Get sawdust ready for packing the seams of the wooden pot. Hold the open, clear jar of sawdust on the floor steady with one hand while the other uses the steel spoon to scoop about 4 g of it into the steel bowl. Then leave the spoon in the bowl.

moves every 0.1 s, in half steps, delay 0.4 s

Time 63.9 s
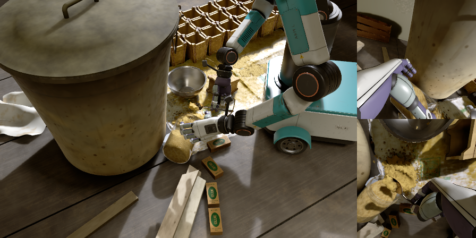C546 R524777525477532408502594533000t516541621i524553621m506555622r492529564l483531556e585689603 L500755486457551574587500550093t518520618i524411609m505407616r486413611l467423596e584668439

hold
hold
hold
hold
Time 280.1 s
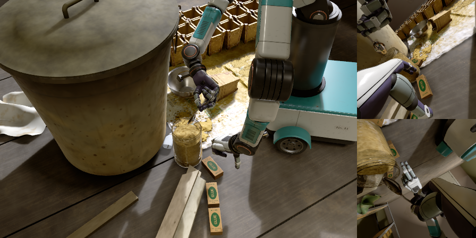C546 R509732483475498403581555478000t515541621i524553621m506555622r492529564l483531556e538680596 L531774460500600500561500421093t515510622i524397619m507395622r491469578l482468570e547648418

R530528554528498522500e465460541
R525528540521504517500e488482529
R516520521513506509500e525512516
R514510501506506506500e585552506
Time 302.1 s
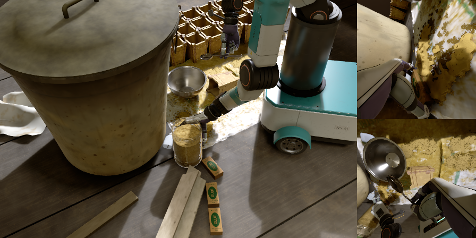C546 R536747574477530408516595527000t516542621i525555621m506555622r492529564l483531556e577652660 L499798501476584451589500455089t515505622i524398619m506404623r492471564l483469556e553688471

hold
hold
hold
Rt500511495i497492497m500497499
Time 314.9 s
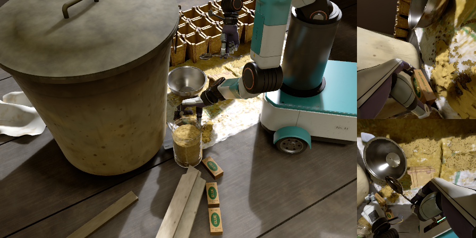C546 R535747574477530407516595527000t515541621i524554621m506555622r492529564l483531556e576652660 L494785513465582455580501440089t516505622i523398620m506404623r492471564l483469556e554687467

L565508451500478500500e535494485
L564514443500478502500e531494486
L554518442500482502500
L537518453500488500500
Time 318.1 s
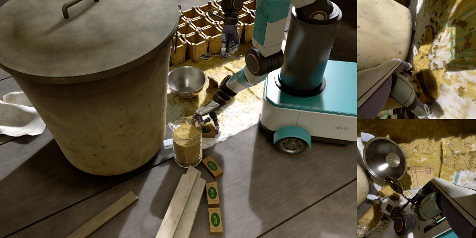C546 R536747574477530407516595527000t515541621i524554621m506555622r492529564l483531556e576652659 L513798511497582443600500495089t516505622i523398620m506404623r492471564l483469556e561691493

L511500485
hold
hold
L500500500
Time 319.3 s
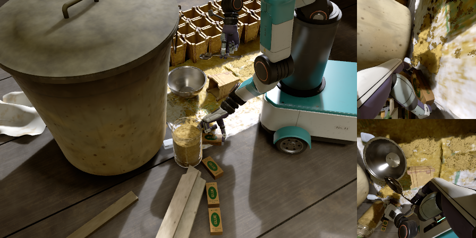C546 R536747574477530407516595527000t515541621i524554621m506555622r492529564l483531556e576652660 L519798502492582443599501487089t516505622i523398620m506404623r492471564l483469556e566690482

hold
hold
L500500500t500494501i500502501m500502500
Lt500498500i500501500m500501500r500500499
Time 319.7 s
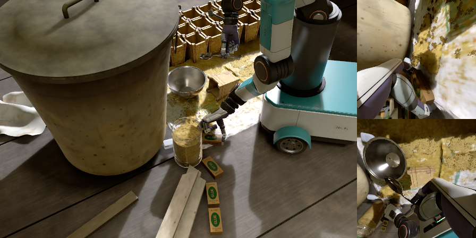C546 R535747574477530407516595527000t515541621i524554621m506555622r492529564l483531556e576652660 L519798502492582443599501487089t516505622i523398620m506404623r492471564l483469556e566690482

Lt500501500i500501500m500499500r500500499
Lr499500500
Lt500500501m500499500r499500500
L500498500t500500501i500501500m500498500r500500499
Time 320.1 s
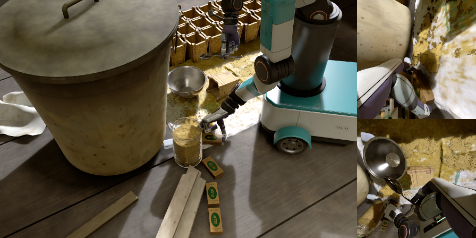C546 R536747574477530407516595527000t515541621i524554621m506555622r492529564l483531556e576652659 L519798502492582443599501488089t516505622i523398620m506403623r492471564l483469556e566690482

Lt501501500m500497500r500500499
Li500501500m500498500
hold
hold
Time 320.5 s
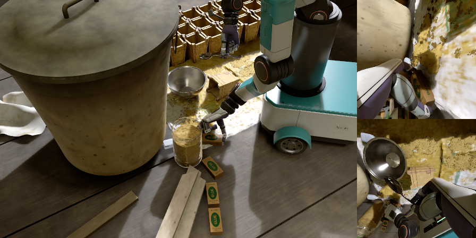C546 R535747574477530407516595527000t515541621i524554621m506555622r492529564l483531556e576652660 L519798502492582443599501487093t515508622i523398619m506403623r492471565l483469556e566690482

L500496500
L500478500
L500460500
L500448500502498500500m500499500r500500501l500500501e519490453
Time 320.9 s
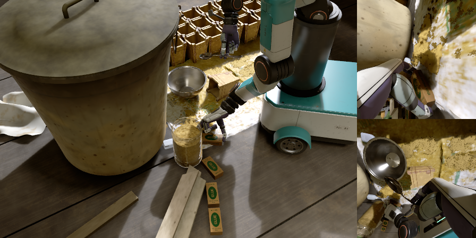C546 R536747574477530407516595527000t515541621i524554621m506555622r492529564l483531556e576652660 L519798502492582443599501487093t516509622i523398620m506400623r492471565l483469556e566690482

L498446504506492500500t499500500i500499500m500495500r500500503l500500505
L493460509512482501500t499501500i501498500r499499509l500501507
L489476511516474503500l500499509
L489482511518470505500r499499506l500499505
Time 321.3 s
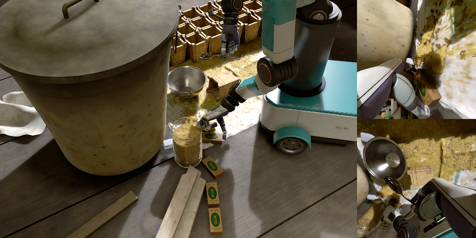C546 R536747574477530407516595527000t515541621i524554621m506555622r492529564l483531556e577652660 L519793502492582443599501487093t516509622i523399620m506400623r492471565l483469556e569689478

L491484513518470505500r500498504l500499503
L489484515518470505500r500499503l500499502
L489484513520470503500r500499503l500499502
L491484513520472503500l500499505
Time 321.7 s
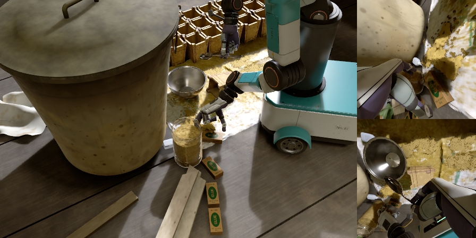C546 R536747574477530407516595527000t515541621i524554621m506555622r492529564l483531556e577652659 L518785504498586450600502500093t515510622i524397619m506396623r492471572l483470563e572688472

L491484513518472505500
L493486513516474503500l500499502
L493488509514478503500l500499501
L494490506512484503500e500500500
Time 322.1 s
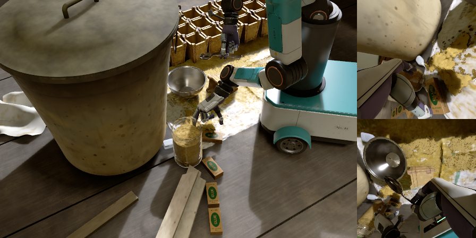C546 R535747574477530407516595527000t515541621i524554621m506555622r492529564l483531556e576652659 L516781507506593464597503524093t515510622i524397619m506395623r491469577l482468567e574688474

L496494504508490501500l500500501
hold
hold
hold
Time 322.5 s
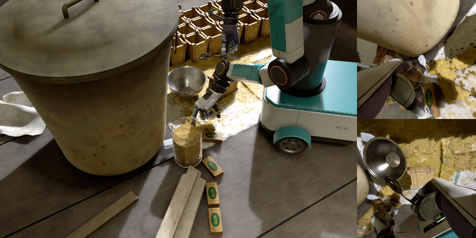C546 R536747574477530407516595527000t515541621i524554621m506555622r492529564l483531556e576652660 L515779510509597476591501541093t515510622i524397619m506395623r491469579l482468570e576688476

hold
hold
hold
hold
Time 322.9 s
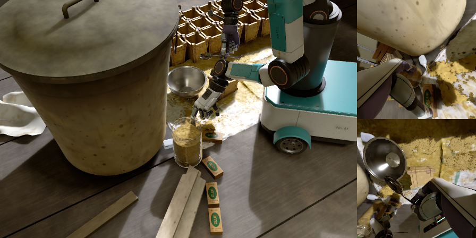C546 R536747574477530407516595527000t515541621i524554621m506555622r492529564l483531556e576652660 L514778511510598482589500546093t515510622i524397619m506395623r491469579l482468570e576688476

Lt501499500i500499500
L500498500t523485503i500491496m500495499r500499502
Lt551457494i501481490m500482494r498489520l498496510
L500498502t557429476i502470479m499473489r493445539l490475528
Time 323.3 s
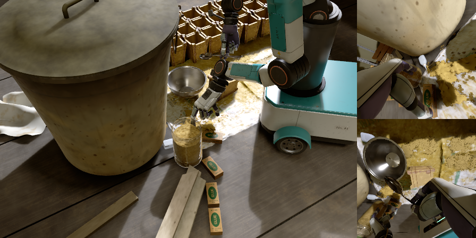C546 R536747574477530407516595527000t515541621i524554621m506555622r492529564l483531556e576652660 L514778511510598482589500546093t515510622i524397619m506395623r491469579l482468570e576688476

Lt529415457i502473478m499465479r491408522l480438526
Lt493427458m499477484r493412496l479424503
L500500500t479456474r499448481l487441484
Lt486483490i500501501m500493492l496481490
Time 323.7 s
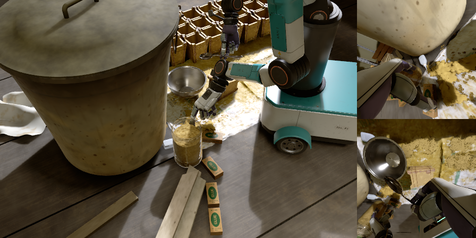C546 R536747574477530407516595527000t515541621i524554621m506555622r492529564l483531556e576652659 L514778511510598482589500546092t541495624i524387615m506388622r491466585l482467573e576688476

Lt491495498i500507507m500499499r500492493l500495495
Lt500501501i498527516m500516511r500504502l501502502
Lt501503503i498540514m500537517r501524511l504512507
Lt505505504i498537508m500545513r502537513l505525509
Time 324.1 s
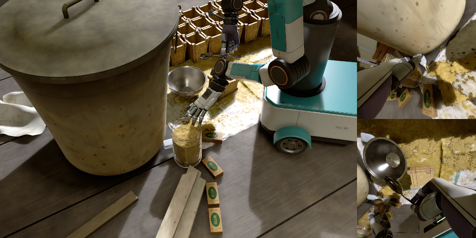C546 R536747574477530407516595527000t515541621i524554621m506555622r492529564l483531556e576652660 L514778511510598482589500546029t566402576i526361594m505356603r483370604l460390591e576688476

Rt502511495m500497499 Lt504505503m500532505r502538506l506531506
Li499510499m500516501r501525500
Li500505498m500509499l502510500
Lt501501501l501505499
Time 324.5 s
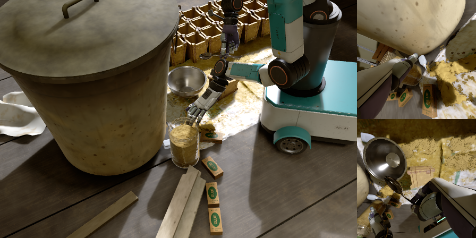C546 R536747574477530407516595527000t515541621i524554621m506555622r492529564l483531556e576652660 L514778511510598482589500546013t560399576i525379607m505363608r484368602l460388589e576688476

Ll500503499
Li500501500
hold
hold
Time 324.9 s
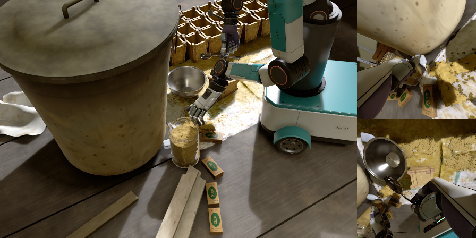C546 R535747574477530407516595527000t515542621i524554621m506556622r492529564l483531556e576652660 L514778511510598482589500546000t564404579i523410610m505404617r486412611l467421597e576688476

hold
hold
hold
hold
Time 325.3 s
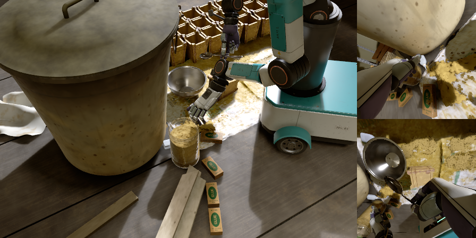C546 R536747574477530408516595527000t515542621i524554621m506556622r492529564l483531556e577652660 L514778511510598482589500546000t564405580i524411609m505407616r486413611l467424596e576688476

hold
hold
hold
hold
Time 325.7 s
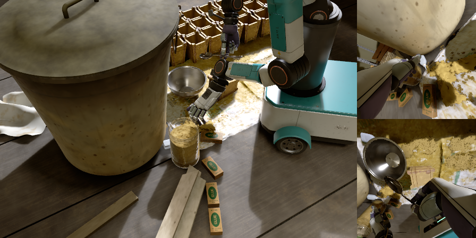C546 R536747574477530408516595527000t515542621i524554621m506556622r492529564l483531556e577652660 L514778511510598482589500546000t564405580i524412609m505407616r486413611l467424596e576688476

Lt505506498i498505503m499503503r502506503l501504503
Lt503506498m499500503
Lt503507498i498506503m500498502r502506503l501505503
Lt503508497i499506503m500495502r501506503l501505502
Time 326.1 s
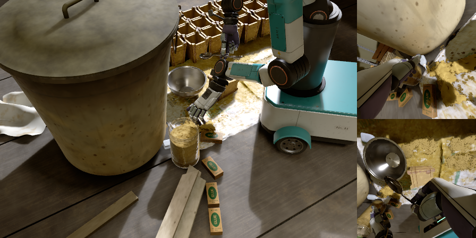C546 R536747574477530408516595527000t515542621i524554621m506556622r492529564l483531556e576652660 L514778511510598482589500546000t564405580i524412609m505407616r486413611l467424596e576688476

Lt504509497i499506503m500495502r501505503l501505502
Lt503508497i499506502m500495501r500502502l501505502
Lt498504497i500506502m500494501r500498502l501505502
Lt495501498i500505502m500494501r500496502l501505501
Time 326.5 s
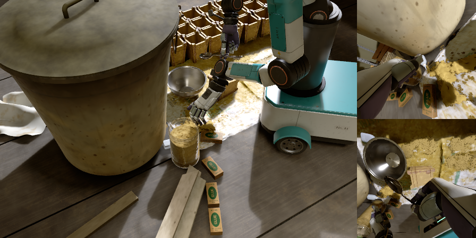C546 R536747574477530408516595527000t515542621i524554621m506556622r492529564l483531556e576652660 L514778511510598482589500546000t567410578i522417612m504407619r488418614l468428599e576688476

Lm500495501r500496502l501505501
Li500499502m500495500r500495502l501505501
Li500497502m500495500r500495501
Li500496502m500495500r500495501l500501501
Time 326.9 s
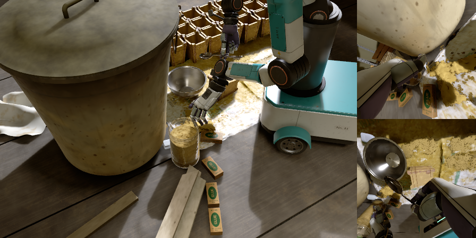C546 R536747574477530408516595527000t515542621i524554621m506556622r492529564l483531556e576652660 L514778511510598482589500546000t569419574i521424616m504401621r488422617l469434602e576688476

Li500496502m500495500r500495501l499498502
Li500496501r500495501
Li500495501m500498500r500495501l499497501
Li500495501r500494500l499496501
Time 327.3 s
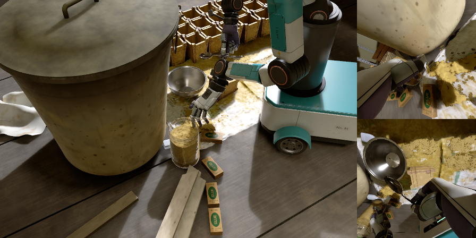C546 R536747574477530408516595527000t515542621i524554621m506556622r492529564l483531556e577652660 L514778511510598482589500546000t565419573i521425618m504394621r488416620l471440603e576688476

Li500496501r499494500l499496501
Li500496501r499494500l500497501
Li500495501r500495499l500497501
Li500495500r500494499l500496501
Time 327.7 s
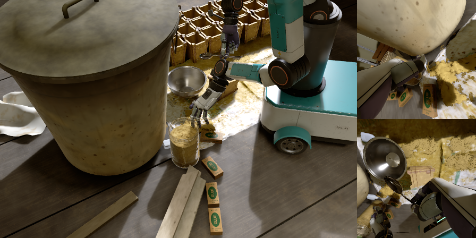C546 R536747574477530407516595527000t515542621i524554621m506556622r492529564l483531556e576652659 L514778511510598482589500546000t565419573i521420620m504388621r488409621l470438605e576688476

Li500494500r500494499l499496501
Li500494500l499495500
Li500495500l499494500
L500500498i500493499l499495500
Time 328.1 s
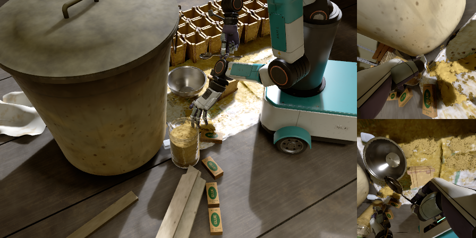C546 R536747574477530407516595527000t515542621i524554621m506556622r492529564l483531556e576652659 L514778511510598482589500546003t565419573i521414622m504388621r488401621l469433606e576688476

L496504498502504500500i500491498l499496500
L488510499504512502500l499495499
L480518497508520503500
L476522496510526505500
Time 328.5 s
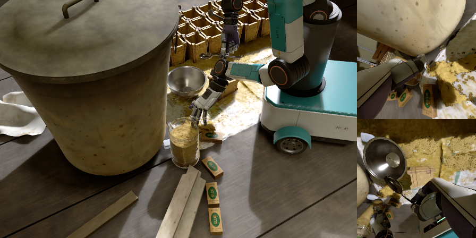C546 R536747574477530407516595527000t515542621i524554621m506556622r492529564l483531556e576652660 L514778511510598482589500546007t565419573i521406622m504388621r488395620l468427607e576688476

L474526496510528505500
L470528496512530505500l500501500
L468528496512532505500
L472526496512532505500l500502501
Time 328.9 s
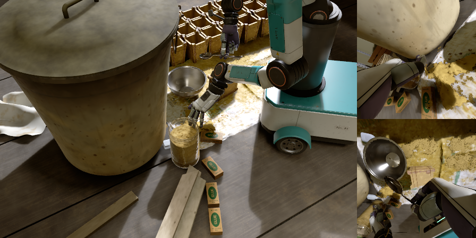C546 R536747574477530407516595527000t515542621i524554621m506556622r492529564l483531556e576652659 L511780511507598484592500538011t565419573i521398619m504388621r488395620l467420607e574687473

L472526496512528505500
R500500500 L474524496510526503500l500500501
R500500500 L484514497506516502500l500498500
hold
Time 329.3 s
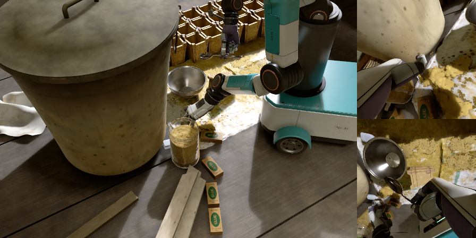C546 R536747574477530408516595527000t515542621i524554621m506556622r492529564l483531556e577652659 L505787510500600492599501516011t565419573i521397619m504388621r488395620l467421606e568687467

hold
hold
R500498500 L500498500
hold
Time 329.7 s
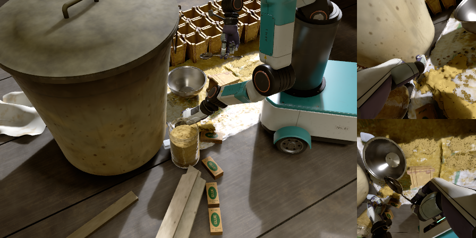C546 R536747574477530407516595527000t515542621i524554621m506556622r492529564l483531556e577652659 L499792510497600499600503498011t565419573i521397619m504388621r488395620l467421607e562686464

hold
hold
hold
hold
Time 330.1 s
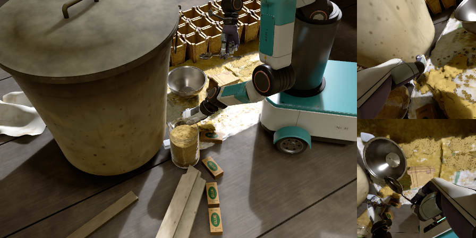C546 R535747574477530407516595527000t515542621i524554621m506556622r492529564l483531556e576652659 L499792510497600499600503498011t565419573i521397619m504388621r488395620l467420607e562686464

hold
hold
hold
hold
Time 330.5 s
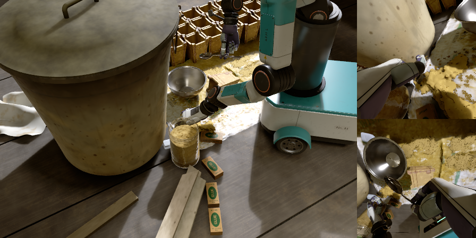C546 R535747574477530407516595527000t515542621i524554621m506556622r492529564l483531556e576652659 L499791510497600499600503498011t565419573i521397619m504388621r488395620l467420607e562686464

hold
hold
hold
hold
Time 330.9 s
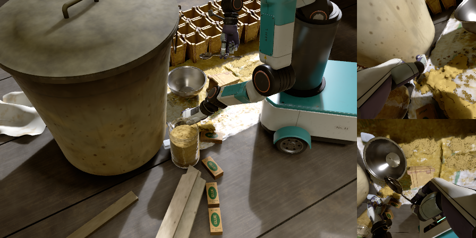C546 R536747574477530407516595527000t515542621i524554621m506556622r492529564l483531556e576652659 L499791510497600499600503498011t565419573i521397619m504388621r488395620l467420607e562686464

hold
hold
hold
hold
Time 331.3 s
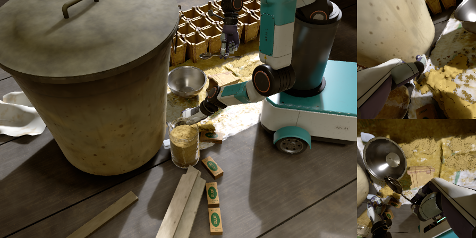C546 R536747574477530407516595527000t515542621i524554621m506556622r492529564l483531556e576652659 L499791510497600499600503498011t565419573i521397619m504388621r488395620l467420607e562686464

hold
hold
Rt502510496i498491497m500496498
Lt499500500
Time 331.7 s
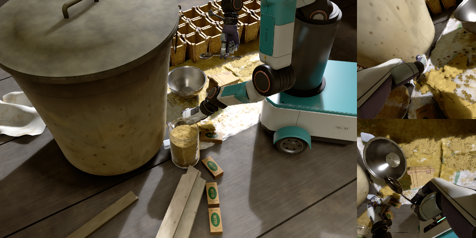C546 R536747574477530407516595527000t515542621i524554621m506556622r492529564l483531556e576652659 L499791510497600499600503498011t565419573i521397619m504388621r488395620l467420607e562686464

L500500500
L500500502t499500499
hold
hold
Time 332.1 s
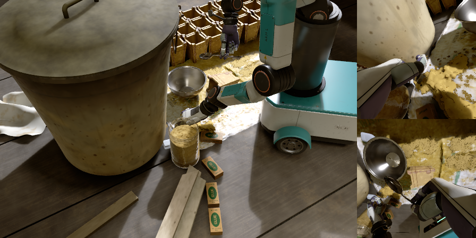C546 R536747574477530407516595527000t516542621i524554621m506556622r492529564l483531556e576652659 L499791510497600499600503498011t565419573i521397619m504388621r488395620l467420607e562686464

Lt499500500
Lt499500500
hold
L500498498t499500499
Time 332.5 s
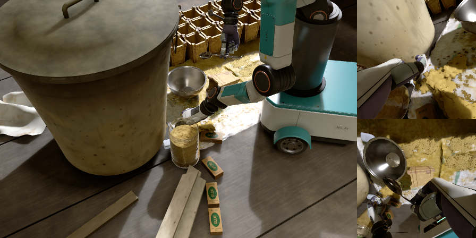C546 R536747574477530407516595527000t516541621i524553621m507555622r492529564l483531556e576652659 L499792510497600499600503498011t564419573i521397619m504388621r488395620l467420607e562686464

hold
Lt501500500
Lt502500501
hold
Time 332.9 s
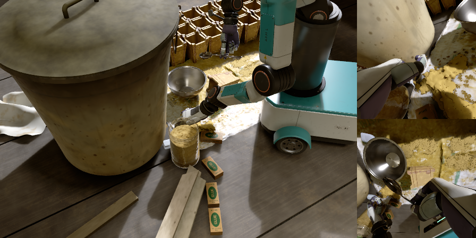C546 R535747574477530408516595527000t516541621i524553621m507555622r492529564l483531556e576652660 L499792510497600499600503498011t563419572i521397619m504388621r488395620l467420607e562686464

L500500500
hold
hold
hold
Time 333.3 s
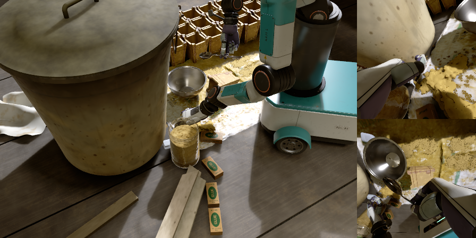C546 R536747574477530407516595527000t516541621i524553621m507555622r492529564l483531556e576652659 L499791510497600499600503498011t563419572i521397619m504388621r488395620l467420607e562686464

hold
hold
hold
hold
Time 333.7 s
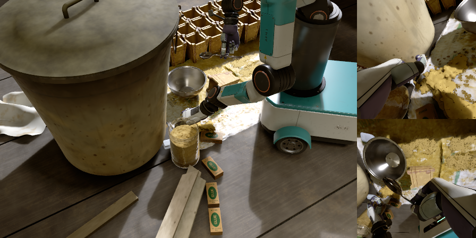C546 R536747574477530408516595527000t516541621i524553621m507555622r492529564l483531556e577652659 L499792510497600499600503498011t564419573i521397619m504388621r488395620l467420607e562686464

hold
L500512498
R500500500 L500524498500502500500
L498530498e485508519
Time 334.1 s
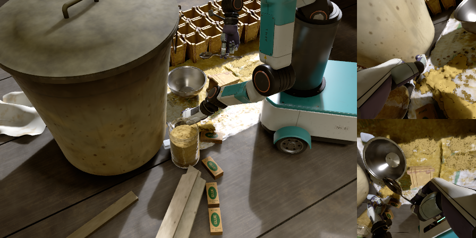C546 R536747574477530408516595527000t516541621i524553621m507555622r492529564l483531556e577652660 L499792510497600499600503498011t564419573i521397619m504388621r488395620l467420607e562686464

L498530500502502502500e483508521
L498526500
R500498500 L502522498t499500500
L506512502500494498500
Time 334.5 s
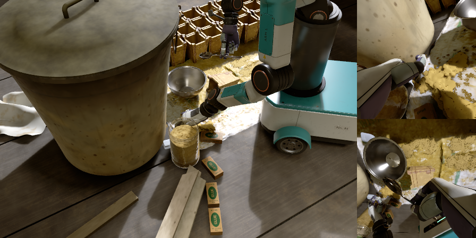C546 R536747574477530407516595527000t516541621i524553621m507555622r492529564l483531556e576652659 L499794509497600499600503497011t564419573i521397619m504388621r488395620l467420607e561687466

L510502503500484496500
L514496505500476496500
L517496507500470496500t499500499
L513496509502466496500
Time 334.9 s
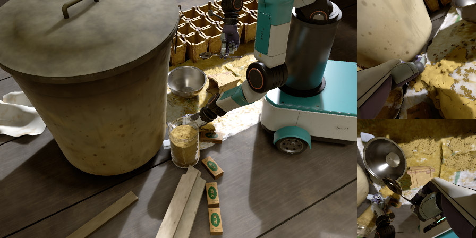C546 R536747574477530407516595527000t516541621i524553621m507555622r492529564l483531556e577652660 L499800509496600500600504497011t564419573i521397619m504388621r488395620l467420607e559689471

L507496514502464496500t499500499
L501496514502464494500
L501496514502464494500t501500501
L499496514502464496500t502500501
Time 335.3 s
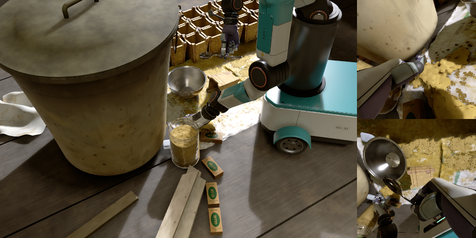C546 R536747574477530407516595527000t516541621i524553621m507555622r492529564l483531556e577652660 L502800510499600500599501513011t563419572i521397619m504388621r488395620l467420607e562689475

L499498516502464496500
L499498516502464496500
R500498500 L501496516502462496500
L501496518502464496500
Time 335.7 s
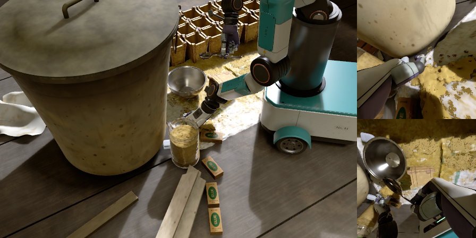C546 R536747574477530407516595527000t516541621i524553621m507555622r492529564l483531556e577652660 L503800513503600501593497537011t562419571i521397619m504388621r488395620l467420607e563690483

L500498522504466498500e481500537
L498498522504466498500e474498530
L500498522502468498500e472498526
L500498522502476498500e473498522
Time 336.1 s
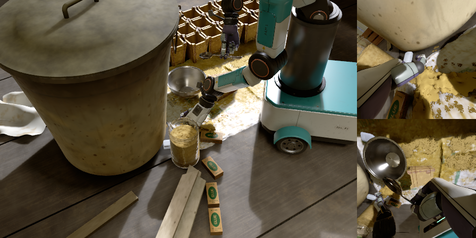C546 R536747574477530407516595527000t516541621i524553621m507555622r492529564l483531556e576652659 L503799516505600504579494561012t564419572i521397619m504387621r488395620l467420607e563691492

L498498522502482498500e477498520
L499500520500486498500e479498520
L499500520500490500500e481496519
L499498520500492500500e481496519
